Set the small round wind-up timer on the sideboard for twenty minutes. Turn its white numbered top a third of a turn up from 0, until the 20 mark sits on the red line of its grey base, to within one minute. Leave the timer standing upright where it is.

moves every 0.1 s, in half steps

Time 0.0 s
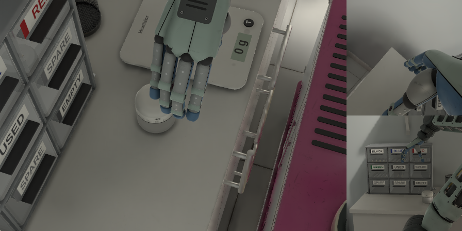C559 R506623331500600500467500406081t513490603i518589604m503590605r489590602l476588586e612589385

R502498500
R499506508500498500500
R493520517502494500500
R487534530502490500500
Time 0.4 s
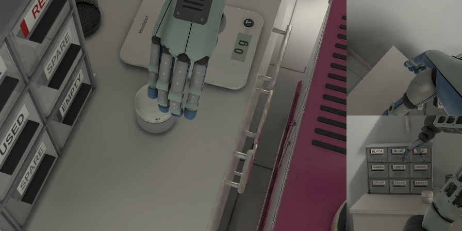C559 R505625333500600500469501405081t513490603i518589604m503590605r489590602l476588586e611589386

R484544540504488499500
R478554549504484499500
R476562553504482499500
R475566557506482499500
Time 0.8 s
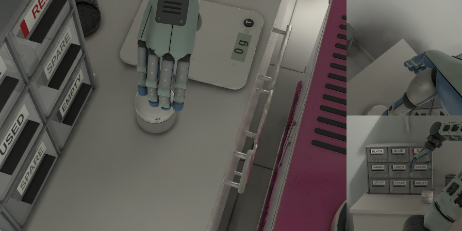C559 R500639345501600504481504402081t513490603i518589604m503590605r489590602l476588586e604594393

R477566559506482501500
R477562555504482501500
R481554548504484501500
R484544540504488501500
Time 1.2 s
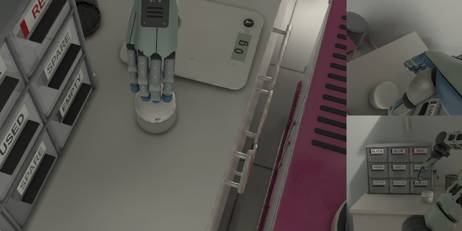C559 R495652356500600507494507400081t513490603i518589604m503590605r489590602l476588586e596601401

R489532531504490501500
R493518517
R499506506502498500500
hold
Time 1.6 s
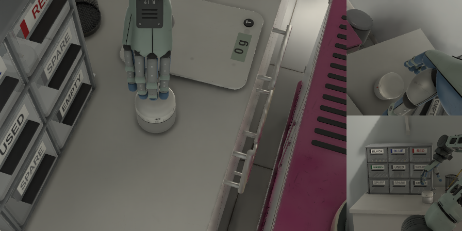C559 R493656360500600509498509400081t513490603i518589604m503590605r489590602l476588586e593603404

R502498500
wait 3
R504496499
hold
hold
R500500498t500501500i500499500m500499500r500499500
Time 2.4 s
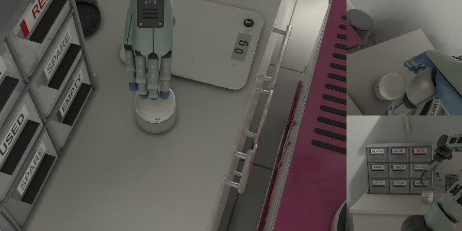C559 R494655360500600509498509400081t513490603i518589604m503590605r489590602l476588586e593603404

R498512490t500505501i500495501m500495500r500495500l500497502
R495528481t500504501
R493542477t500506501m500499500l500497502
R493548479t500501500m500498500
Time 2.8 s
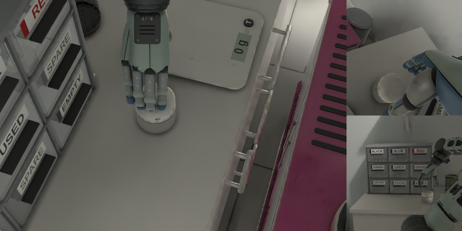C559 R492661356500600509498509400078t513494604i518584605m503585605r490585602l476585587e590604404

R496544487
R501538494t500499500
R502528500
R502518500
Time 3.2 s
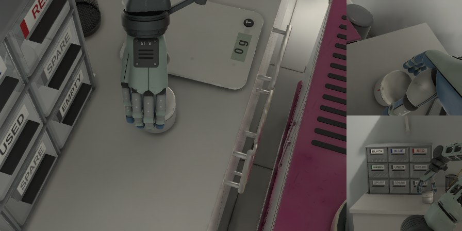C559 R491670355500600509498509400077t513494604i518584605m503584605r490585602l476584588e588606406

R502508500
hold
hold
Rt500505500i500495500m500495500r500495500l500496502
hold
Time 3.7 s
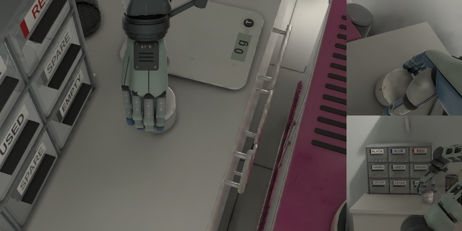C559 R491671355500600509498509400072t513497605i518581605m503582605r490583602l476583589e588607407

Ri500495500m500495500r500495500
Rt500504500i500495500m500495500r500495500l501496502
Rt500505500i500495500m500495500r500495500l501496502
Ri500495500m500495500r500495500l500496502
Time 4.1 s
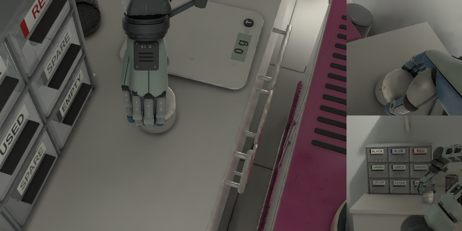C559 R491671355500600509498509400061t513502605i518575605m503576605r490576602l477578591e588606407

Rt500505500i500495500m500495500r500495500l500496501
Rt500504500i500495500m500495500r500495500l500495501
Rt500506500i500497500m500499500r500495500l500495500
Rt501519499i500491500m500496500
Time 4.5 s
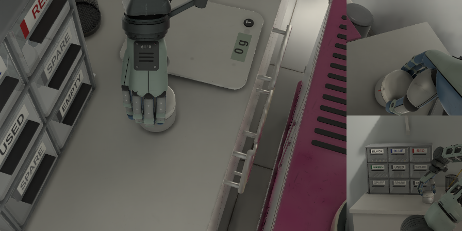C559 R491671355500600509498509400057t513504604i518573605m503574605r490571602l477572592e588606407

Rt502532495i500485499m500493499
Rt502534494i499483499m500491499
R502500498t502534493i499480498m500488498r500497500l500499500
Rr500495500l500498500
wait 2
R502508500
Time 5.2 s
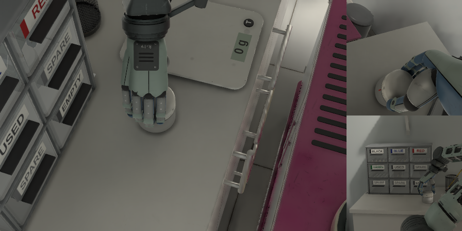C559 R491671354500600509498509400054t513507605i518572605m503573605r489569602l477569592e588606406

R502516500
R502516500498508500500
R502514500498520500500t502535493r501495499
R502514500500534500500
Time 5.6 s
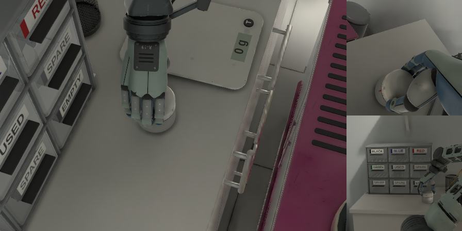C559 R491672354500600509493509401054t514506605i518572605m503573605r489568602l477569592e589605405

R500514498500544500500
R500514498498554500500
R502514498498560500500
R502514500498562500500
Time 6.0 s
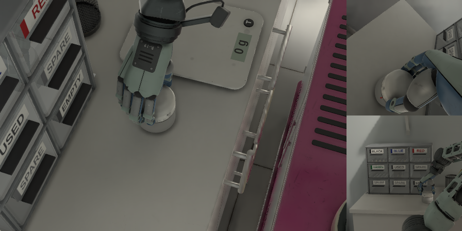C559 R491672354504600508454509412054t514505605i518571605m503572605r490567602l477569592e597595395

R502514500500562500500
R500514498500562500500e520434410
R500514498500562502500e513434401
R502514500498562502500e506438396
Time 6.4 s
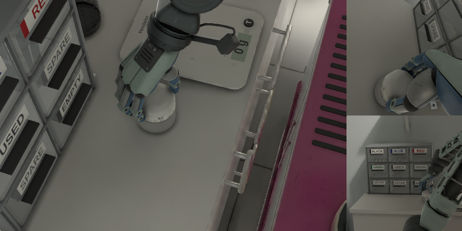C559 R491672354507600506423510437054t514505605i518571605m503572605r490567602l477569592e602581376

R502514500498562502500e495442388
R502514498500562500500e486448382
R502514498500564500500e479452373
R502514500500562502500e473462374
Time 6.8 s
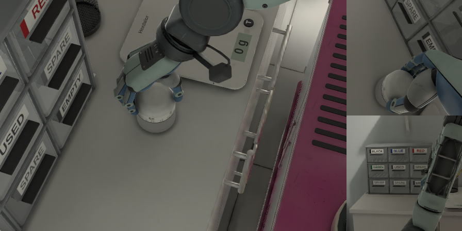C559 R490672354509600502402509484054t513505605i518571605m503572605r490567602l477569592e600569349

R502514500500562502500e471472388
R502514500500560500500e473482411
R502514498500558500500e474488429
R502514498500554500500e476492444
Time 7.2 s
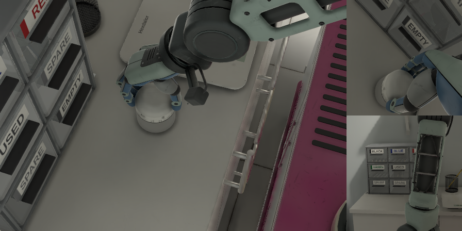C559 R490672354509600498405509529054t513505605i518571605m503572605r490567602l477569592e596565329

R502514500500548500500
R502514500500538500500
R502514498500526500500
R502514498500514500500
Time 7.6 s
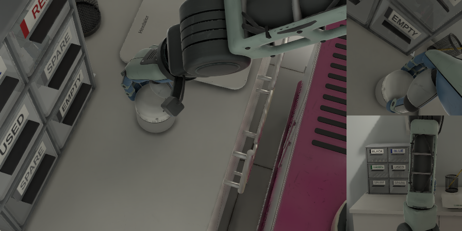C559 R489672354508600495416509554054t512505604i518571605m503572605r489568602l477569592e593564324

hold
hold
R504506499t502531494i500485498m501492499r500496500
R504500499t501513500i500494500m500497500r500499500
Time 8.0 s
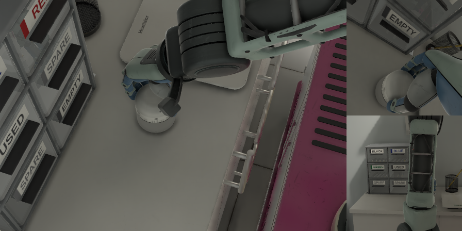C559 R490672354508600495418509556054t512505604i518571605m503573605r489568602l477569592e593564323

Rt500499500i500501500m500501500r500501500
R502502500t500497500i500501500m500501500r500502500l500502500
Rt500496500i500502500m500502500r500503500l500503500
R502498500t500496500i500503500m500503500r500504500
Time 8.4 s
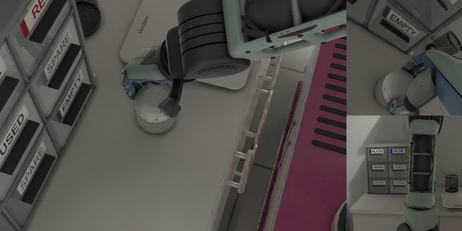C559 R490672354508600495418509556060t512502604i518574605m503575605r489570602l477570592e593564323

R502488500t500491500i500511500m500511500r500514500l500512497
R502476500i500509500m500509500
R502460500t500495500i500507500
R504444501t500497499i500504499m500504500r500507500l500505498
